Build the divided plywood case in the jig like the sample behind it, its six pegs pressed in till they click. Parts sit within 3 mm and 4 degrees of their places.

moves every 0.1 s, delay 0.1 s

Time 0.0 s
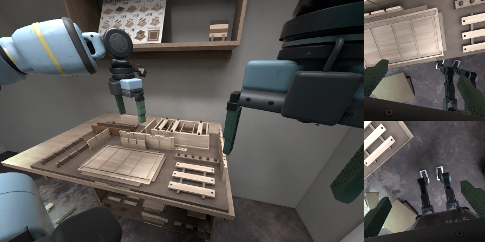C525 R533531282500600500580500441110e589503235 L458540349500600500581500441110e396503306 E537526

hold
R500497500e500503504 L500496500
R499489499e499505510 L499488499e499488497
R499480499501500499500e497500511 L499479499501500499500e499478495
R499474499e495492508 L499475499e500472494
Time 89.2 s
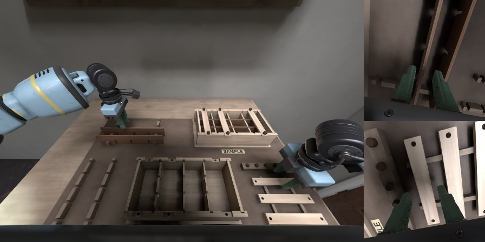C545 R586607290500600500501500400042e647545243 L438596344501600499502499400028e388546286 E500545

L499519500
L499523500
L500521500
L501515500
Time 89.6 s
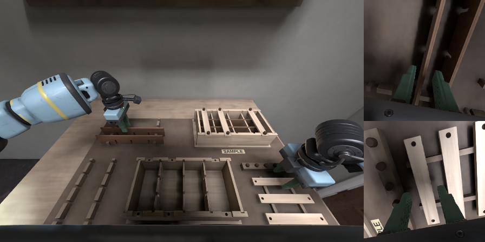C545 R586607290500600500501499400042e647545243 L438603344501600499502499400028e388550286 E500545

L500507500
L500502500
hold
hold
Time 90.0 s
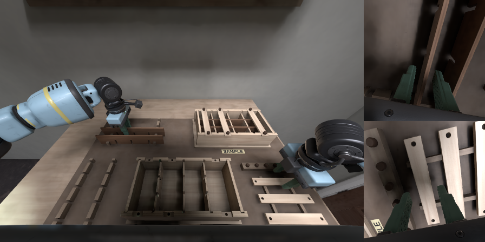C545 R586607290500600500501500400042e647545243 L438607344501600499502499400028e388552286 E500545

L500500500500500500472
hold
hold
hold
hold
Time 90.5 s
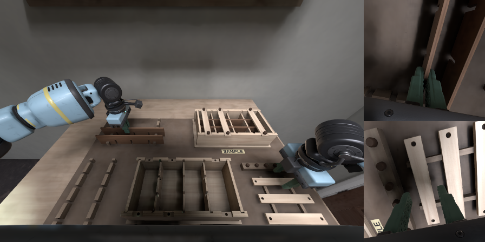C545 R586607290500600500501500400042e647545243 L438607344501600499502499400005e388552286 E500545

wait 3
L500495500
L500489500
L500479500
L501471499e500484501
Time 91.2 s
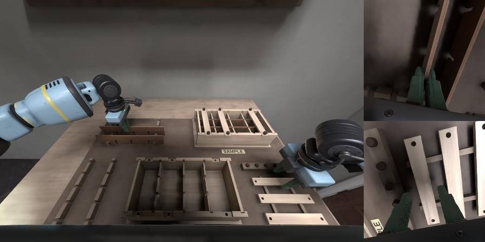C545 R586607290500600499501499400042e647545243 L438604344501600499502499400005e388551286 E500545

L504465497
L508464493
L515470486
L521476480
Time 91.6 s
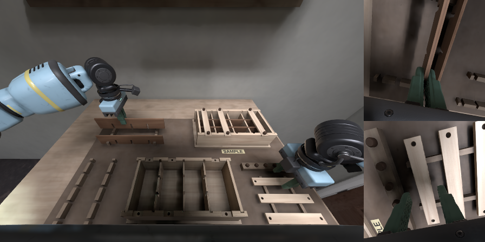C545 R586607290500600499501499400042e647545243 L440589342501600499502499400005e388544287 E500545

L528485474
L533492469
L536495466e509495507
L538496465
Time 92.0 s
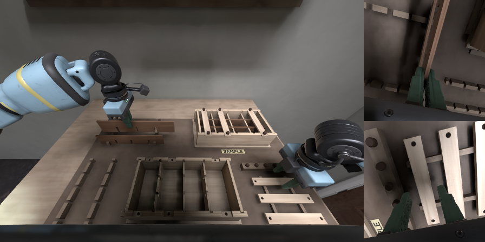C545 R586607290500600499501499400042e647545243 L453583330500600499502499400005e390542288 E500545

L538497465
L537496465
L537496465
L537496465
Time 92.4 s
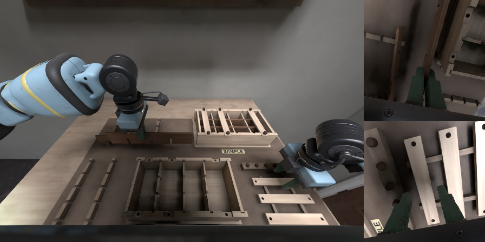C545 R586607290500600500501500400042e647545243 L470581315500600500502500400005e396540293 E500545

L537496465e528493513
L537497466500499499500e532493513
L534499468e532495512
L530501471499500500500e531497510
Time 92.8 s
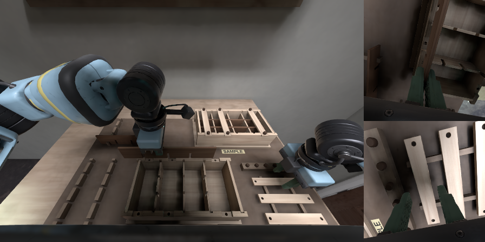C545 R586607290500600499501499400042e647545243 L487580300500600500503500400005e409537299 E500545

L525502477e526498508
L519505483e520499505
L510506490e511502503
L505504496
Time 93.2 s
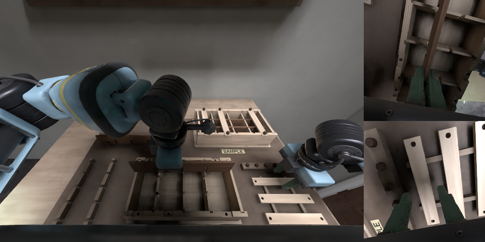C545 R586607290500600500501500400042e647546243 L497582291500600499502499400005e421537303 E500545

hold
L500500500
hold
hold
L500500500
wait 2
L501501500
L501502500501500500500
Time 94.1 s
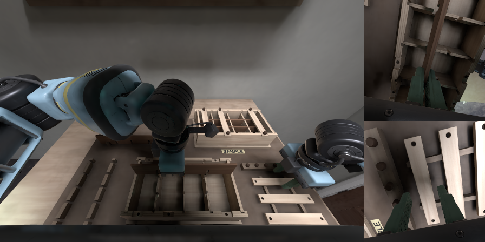C545 R586607290500600500501500400042e647545243 L497583290500600499502499400005e422537303 E500545

L500504500
L500505500
L500505500
L500505500
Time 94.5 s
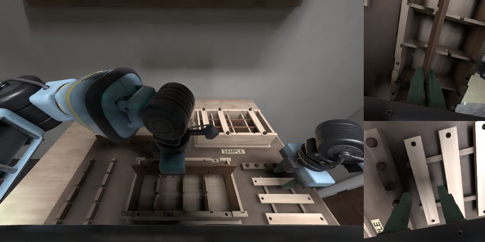C545 R586607290500600500501500400042e647545243 L498584290500600500503500400005e422538303 E500545

L500504500
hold
hold
L500500500
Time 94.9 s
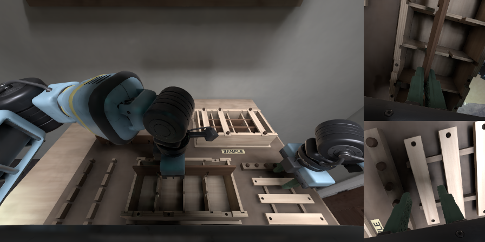C545 R586607290500600500501500400042e647545243 L498586290500600500502500400005e422539303 E500545

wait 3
L500506500
L500512500
L500516500
L500517500
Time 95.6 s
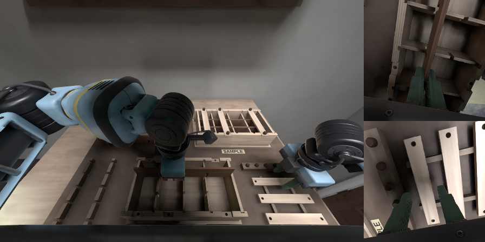C545 R586607290500600500501499400042e647545243 L498589290500600500502500400005e422541303 E500545

L500514500
L500509500
L500507500
L500506500
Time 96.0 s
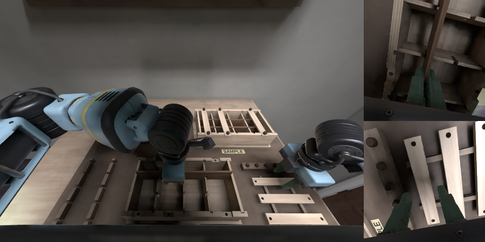C545 R586607290500600500501500400042e647545243 L498595290500600500502500400005e422544303 E500545

L500505500
L500505501
hold
L500502500
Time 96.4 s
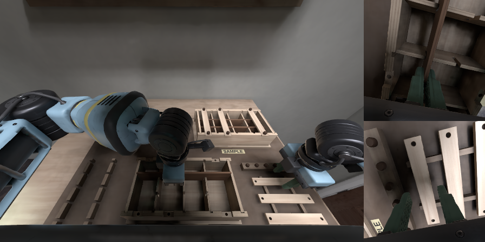C545 R586607290500600500501500400042e647545243 L498597290500600500503500400005e422546303 E500545

hold
hold
hold
L500505500
L500511500
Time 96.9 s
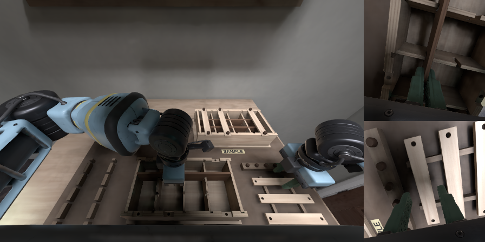C545 R586607290500600500501500400042e647545243 L498598290500600500503500400005e422546303 E500545

L500512500
L500508500
L500506500
L500505500
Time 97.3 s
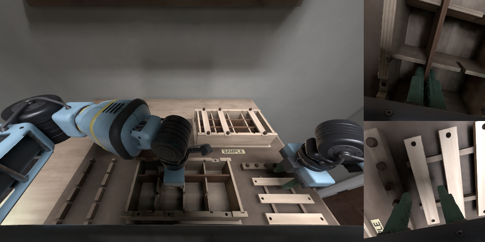C545 R586607290500600499501499400042e647545243 L498602290500600500503500400005e422549303 E500545

L500505500
L500505500
L500504500
hold
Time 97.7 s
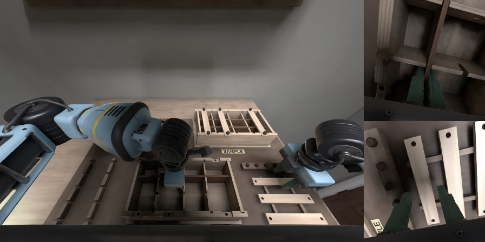C545 R586607290500600500501500400042e647545243 L498604290500600500503500400005e422550303 E500545

hold
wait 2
L500503500500500500523
hold
L500501500
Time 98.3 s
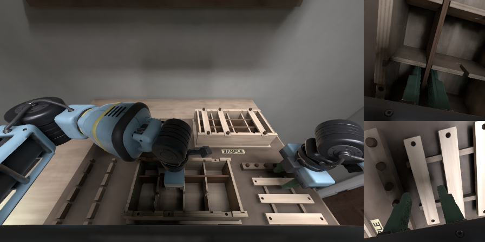C545 R586607290500600499501499400042e647545243 L497605290500600500503500400020e422550303 E500545

R500500500
hold
L500498500
L500493500
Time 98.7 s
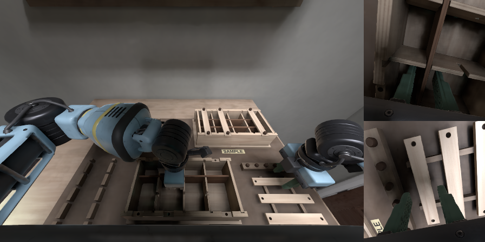C545 R586607290500600500501500400042e647545243 L497605290500600500503500400028e422550303 E500545

L500485500
L498478501
L496472503
L490472508e489480498
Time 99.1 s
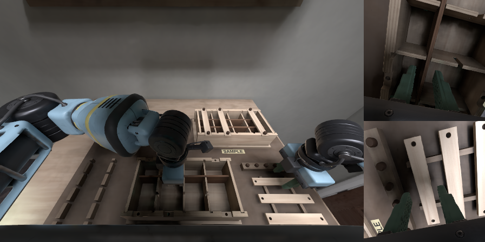C545 R586607290500600500501500400042e647545243 L497599290500600500503500400028e422547303 E500545

L483476513
L475484519
L468494524
L462502528
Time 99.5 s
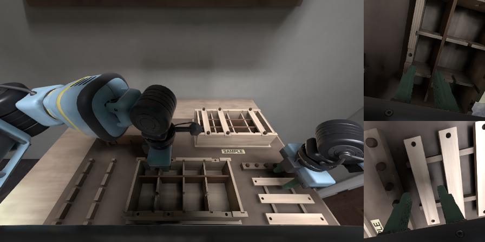C545 R586607290500600500501500400042e647545243 L488588297500600500502500400028e413540301 E500545

L459506530
L459507530
L459507531
L459506531
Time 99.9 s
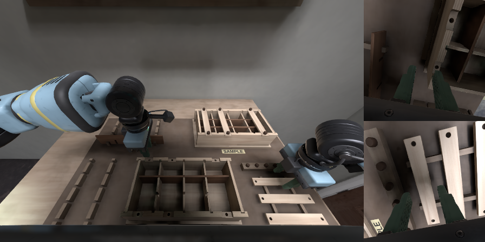C545 R586607290500600500501500400042e647545243 L470590310501600500502500400028e397543293 E500545

L459507530e476501482
L459507530e480500484
L460506530e483501486
L464507527e487503489
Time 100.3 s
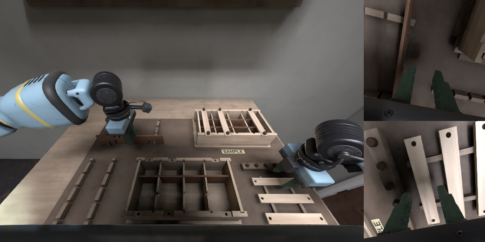C545 R586607290500600500501500400042e647545243 L451593323501600500502500400028e386544285 E500545

L469505524e491501492
L477504517
L485502511
L492501506500501501500
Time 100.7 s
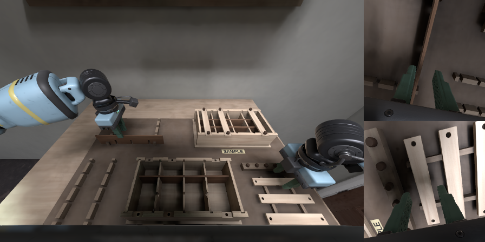C545 R586607290500600499501499400042e647545243 L439595332501600500502500400028e382545281 E500545

L497500503
L500500501500500500500
hold
hold
hold
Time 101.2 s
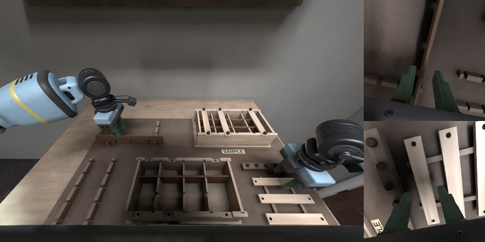C545 R586607290500600500501500400042e647545243 L438595333500600499502499400028e382545281 E500545

L500505500
L500512500
L500519500
L500523500
